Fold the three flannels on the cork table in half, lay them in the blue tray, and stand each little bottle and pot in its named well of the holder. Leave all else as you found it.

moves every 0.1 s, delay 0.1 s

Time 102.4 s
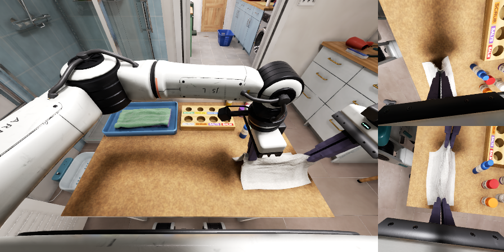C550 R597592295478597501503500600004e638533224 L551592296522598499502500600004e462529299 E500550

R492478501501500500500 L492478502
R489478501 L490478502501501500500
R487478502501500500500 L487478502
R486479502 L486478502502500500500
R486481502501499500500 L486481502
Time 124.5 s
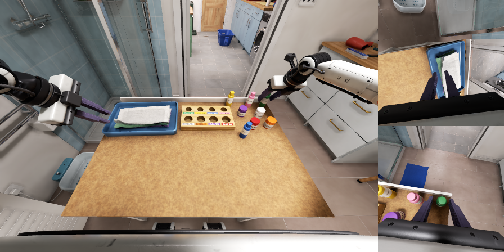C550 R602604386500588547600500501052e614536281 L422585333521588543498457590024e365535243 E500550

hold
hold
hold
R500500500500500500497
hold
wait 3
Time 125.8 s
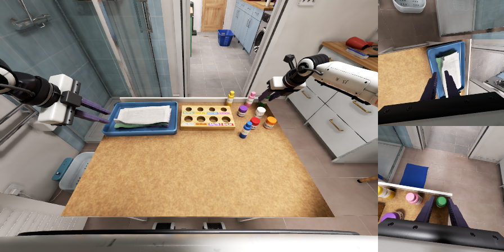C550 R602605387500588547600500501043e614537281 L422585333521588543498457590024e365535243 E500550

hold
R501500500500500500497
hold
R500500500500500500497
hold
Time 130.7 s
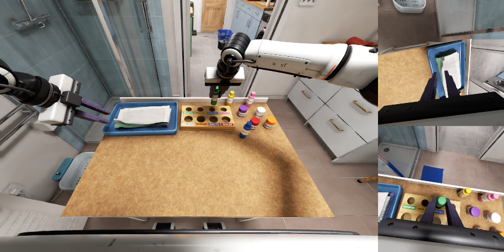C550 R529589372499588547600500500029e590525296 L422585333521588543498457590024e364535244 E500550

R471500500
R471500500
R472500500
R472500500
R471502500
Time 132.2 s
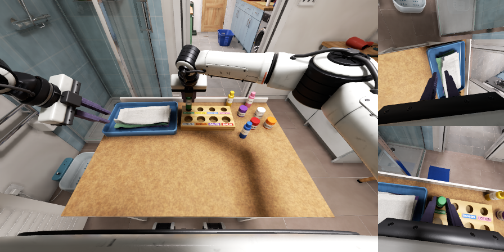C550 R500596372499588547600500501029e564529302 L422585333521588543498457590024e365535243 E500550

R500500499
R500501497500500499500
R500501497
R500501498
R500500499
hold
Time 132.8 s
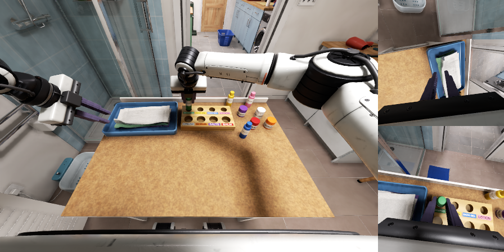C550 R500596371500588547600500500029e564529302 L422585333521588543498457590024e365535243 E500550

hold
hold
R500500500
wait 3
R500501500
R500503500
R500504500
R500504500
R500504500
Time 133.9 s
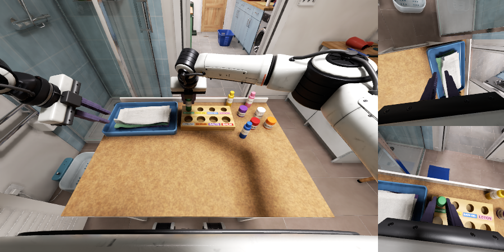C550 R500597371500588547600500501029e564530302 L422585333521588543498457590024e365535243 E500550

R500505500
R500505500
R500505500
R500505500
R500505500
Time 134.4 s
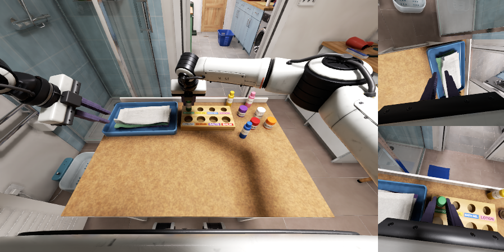C550 R500600371500588547600500501029e564531302 L422585333521588543498457590024e365535243 E500550

R500504500
R500504500
R501505500
R501505500
R500503500
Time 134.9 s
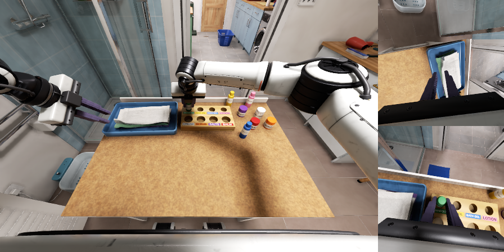C550 R500603371500588547600500501029e564532302 L422585333521588543498457590024e365535243 E500550

hold
hold
R500502500500500500514
hold
hold
hold
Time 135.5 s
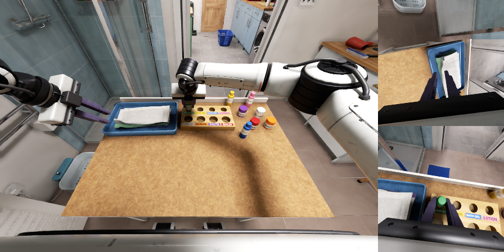C550 R500603371500588547600500500029e564533302 L422585333521588543498457590024e364535244 E500550

hold
hold
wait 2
R500496499
R499492498
R500484496
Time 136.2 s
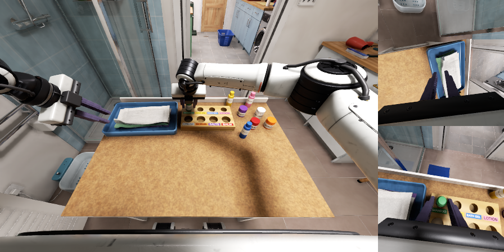C550 R500603371500588547600500500043e564533302 L422585333521588543498457590024e365535243 E500550

R501477493
R503471489
R504469486e512479497
R507477491
R510488497500500500504
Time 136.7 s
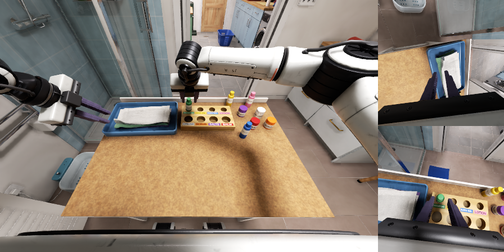C550 R501590366500588547600500500043e568525301 L422586333521588543498457590024e365535243 E500550

R518494504
R526496509
R533497512
R538498513499500500505
R540499514
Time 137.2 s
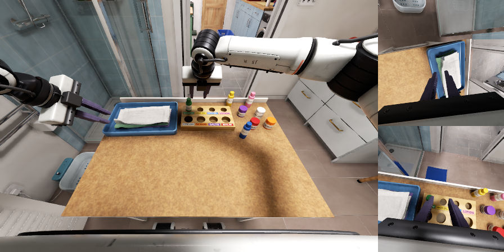C550 R513586369500588548600500501047e578523300 L422586333521588543498457590024e365535243 E500550

R539500514500500500500
R536500513
R533501511
R531502511
R532503511
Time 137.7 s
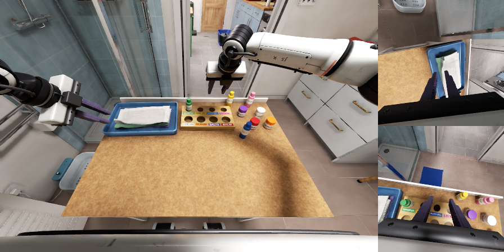C550 R533586376500588547600500501052e591524296 L422586333521588543498457590024e364535243 E500550

R532504511
R531505510
R528506510
R524505508
R517504506
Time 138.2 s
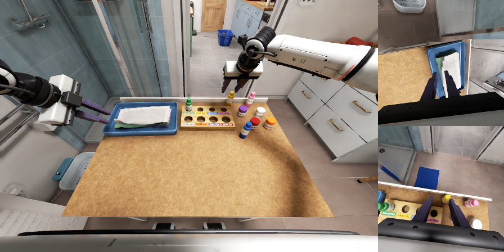C550 R549588381500588547600500501052e599527292 L422586333521588543498457590024e364535243 E500550

R510502504
hold
R501500500
hold
hold
hold
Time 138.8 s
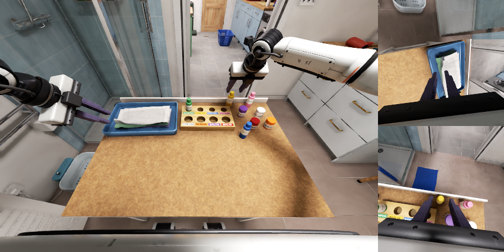C550 R556589384500588547600500501052e600528291 L422586333521588543498457590024e364535243 E500550

R500502501
R499506502
R499512504e496500502
R499516506e495505503
R499519506e495508503
R500523505e495511504
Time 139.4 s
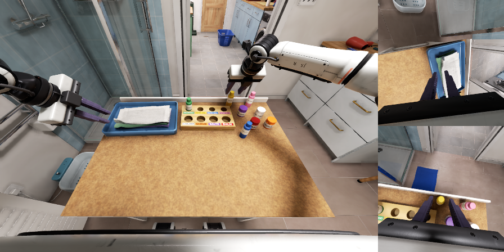C550 R556593385500588547600500501052e599529292 L422585333521588543498457590024e365534244 E500550

R500522504e497512502
R499518502500499500500e497507502
R500514501e497506502
R500507501
R500504500
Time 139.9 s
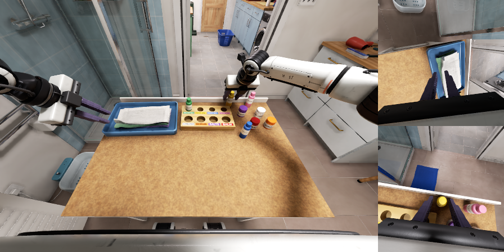C550 R555604387500588547600500501052e597534293 L422585333521588543498457590024e365535243 E500550

hold
hold
hold
R500499500500500500497
hold
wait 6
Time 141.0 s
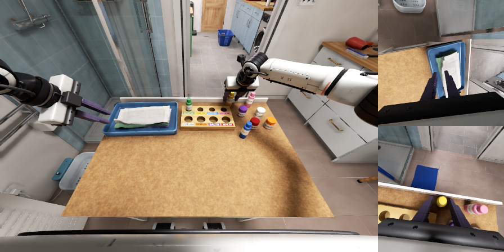C550 R555605387500588547600500501052e596535293 L422586333521588543498457590024e365535243 E500550

R500500500500500500497
hold
R500500500500500500497
hold
R500500500500500500497
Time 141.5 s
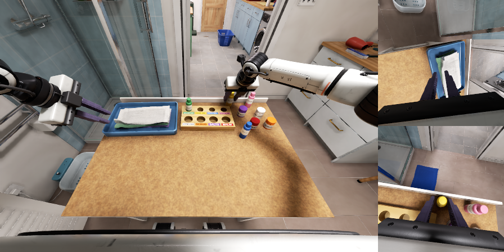C550 R555605387500588547600500501043e596535293 L422586333521588543498457590024e365535243 E500550

hold
R500500500500500500497
hold
R500500500500500500497
hold
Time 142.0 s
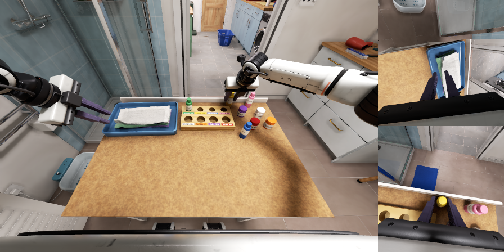C550 R555605387500588547600500501037e596535293 L422586333521588543498457590024e365535243 E500550

R500500500500500500497
hold
R500500500500500500497
hold
R500500500500500500497
hold
R500500500500500500497
hold
hold
R500500500500500500497
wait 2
R500497500
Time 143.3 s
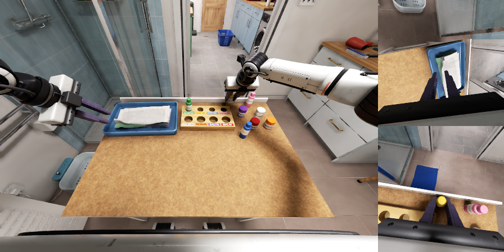C550 R555605387500588547600500501029e596535293 L422586333521588543498457590024e365535243 E500550

R500492500
R500484499500501501500
R499478497
R496474493
R492474488
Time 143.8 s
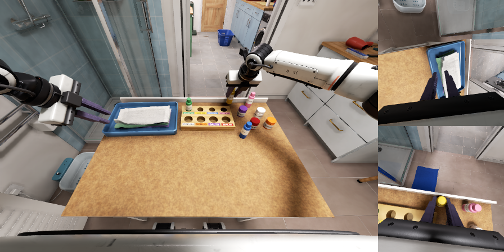C550 R555598386499588547600501500029e597532293 L422586333521588543498457590024e364535243 E500550

R486482484
R481490482
R476495482
R472497482
R470499485
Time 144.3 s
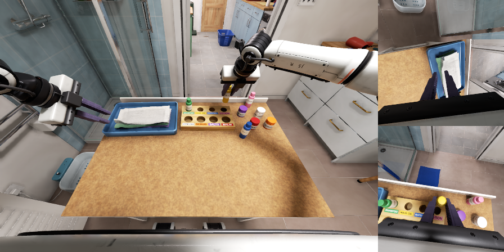C550 R545590377499588547600500500029e599527292 L422586333521588543498457590024e364535243 E500550

R469499489
R468500492
R468501494
R468501495e477496509
R469502497
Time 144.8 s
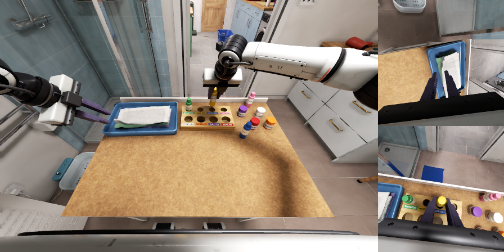C550 R527590372499588547600500500029e590526296 L422586333521588543498457590024e365535243 E500550

R473504498
R479507499
R486507500
R491506500
hold
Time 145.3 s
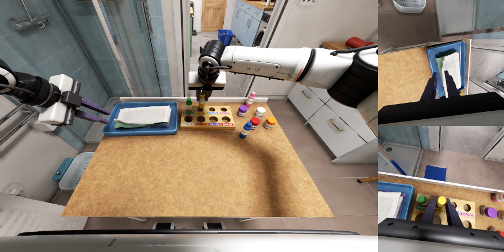C550 R515593371500588547600500500029e580527300 L422586333521588543498457590024e365535243 E500550

hold
hold
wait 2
R500501500
R500503499
R500504499500500499500
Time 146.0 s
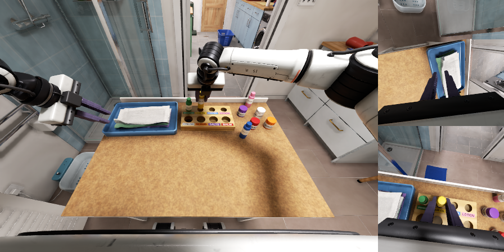C550 R515594371499588547600501500029e579527300 L422586333521588543498457590024e365535243 E500550

R500504500
R500504500
R500505500
R500505500
R500505500
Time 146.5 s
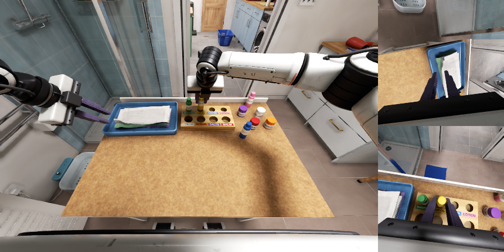C550 R515596371500588547600500501029e578528300 L422586333521588543498457590024e364535243 E500550

R500504500
R500504500
R500505500
R500505500
R500505500
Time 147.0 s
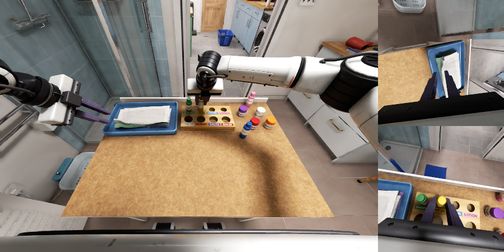C550 R515599371500588547600500500029e578530300 L422586333521588543498457590024e365535243 E500550

R500504500
R500504500
R500505500
R500505499
R500505499
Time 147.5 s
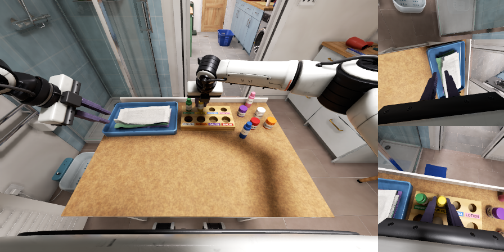C550 R515602371500588547600500500029e578531300 L422586333521588543498457590024e365535243 E500550

R500504500
R500504500
R500503500
R500502500
R500502500500500500500
hold
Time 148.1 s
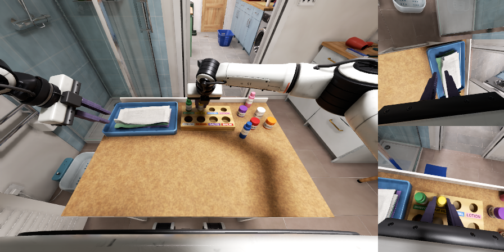C550 R515603371500588547600500500029e578532300 L422585333521588543498457590024e365535244 E500550

hold
R500500500
hold
hold
hold
R500500500500500500514
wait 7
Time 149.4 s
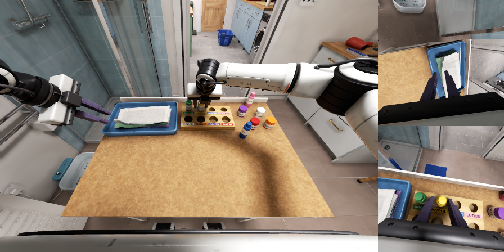C550 R515603371500588547600500500043e578532300 L422585333521588543498457590024e365535243 E500550

R500498499
R499494498
R499486496
R501478494
R503472491
R504469488
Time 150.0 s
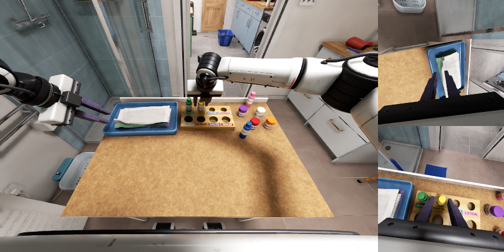C550 R515597369500588547600500501043e579529300 L422586333521588543498457590024e365535243 E500550

R506476485
R510487484499500500504
R517494482
R523496481
R528497480500500500500
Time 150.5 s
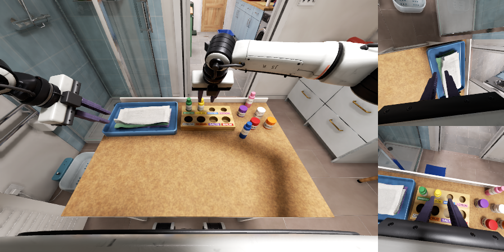C550 R520587360500588547600500501043e588523297 L422586333521588543498457590024e365535243 E500550

R530498480500500500505
R531499480
R531500479e530497480
R529501480
R527501480
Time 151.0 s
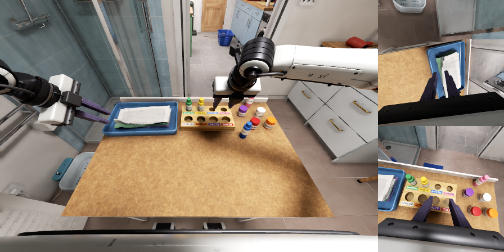C550 R537585349500588547600500501052e606522287 L422586333521588543498457590024e364535243 E500550

R527503480
R527504481
R526505481
R525506481
R523506482
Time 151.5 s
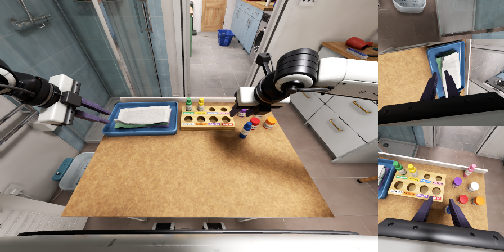C550 R552587338499588547600500501052e620525274 L422586333521588543498457590024e364535243 E500550

R520506485
R514505490
R509503494
R504501497
hold
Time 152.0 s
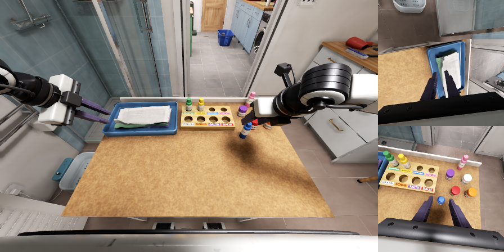C550 R561590331500588547600500501052e627527263 L422586333521588543498457590024e364535243 E500550

hold
R500502501
R501506502
R501511503
R500516504
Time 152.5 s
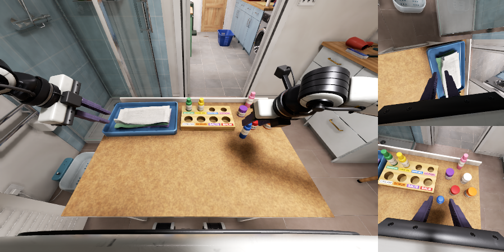C550 R561592331500588547600500501052e627528263 L422586333521588543498457590024e365535243 E500550

R500520505500499500500e497503504
R501522504
R501520504
R500518502
R499512501
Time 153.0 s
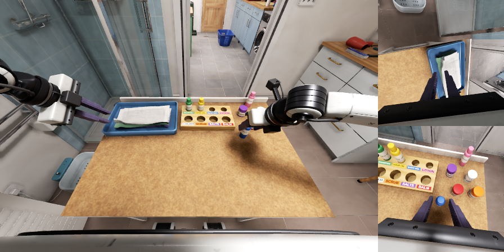C550 R562602333499588547600500501052e627530265 L422585333521588543498457590024e364535244 E500550

R500507501
hold
R500501500
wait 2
R500500500500500500497
hold
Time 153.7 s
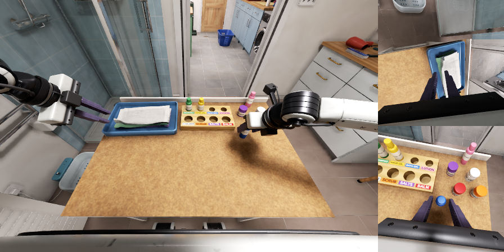C550 R562605334499588547600500501052e626532266 L422585333521588543498457590024e365535244 E500550

hold
R500500500500500500497
hold
R500500500500500500497
hold
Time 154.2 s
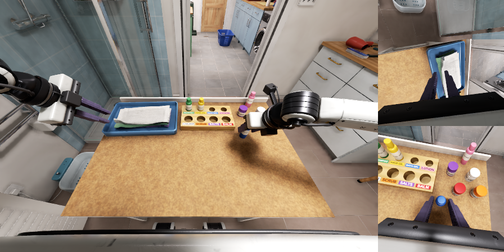C550 R562605334499588547600500501043e626532266 L422585333521588543498457590024e365535244 E500550

R500500500500500500497
hold
R500500500500500500497
hold
R500500500500500500497
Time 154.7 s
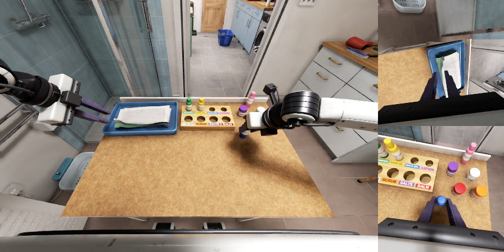C550 R562605334499588547600500501037e626532266 L422585333521588543498457590024e365535244 E500550

hold
R500500500500500500497
hold
R500500500500500500497
hold
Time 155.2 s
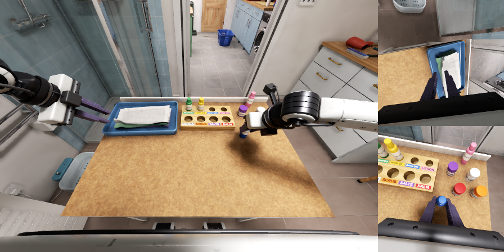C550 R562605334499588547600500502030e626532266 L422585333521588543498457590024e365535244 E500550

R500500500500500500497
hold
R500500500500500500497
hold
R500500500500500500497
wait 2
R500496499
R500492499500501500500
R500485499
R499479500
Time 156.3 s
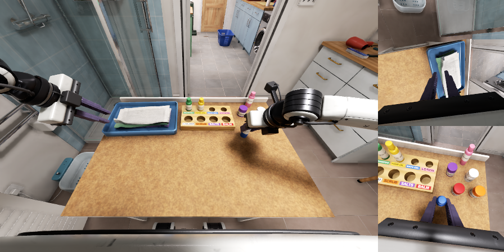C550 R562603333500588547600500501029e626531265 L422585333521588543498457590024e364535244 E500550

R495476505
R491477511
R487483517
R485489521e485491520
R484494524e483492521
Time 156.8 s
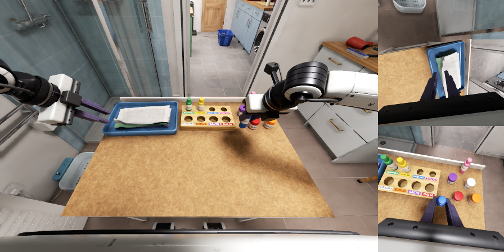C550 R558592338500588547600500501029e623527270 L422585333521588543498457590024e365535244 E500550

R484496526
R484498526
R483498527
R483498527
R483499526
